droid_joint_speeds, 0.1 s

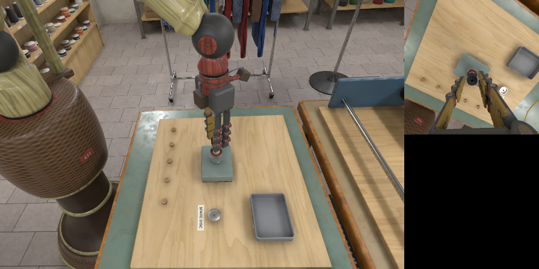R joints -9 24 26 79 0 51 131, 667 98 135, 0 0 -100, 84 -54 0, 37. Torso joints 258. Camera 864 -331 623, -34 62 -71, 90 43 -6

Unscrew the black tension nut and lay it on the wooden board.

[-0.01, 0.00, 0.00, 0.00, -0.02, 0.01, 1.96, 0.84, 0.000]
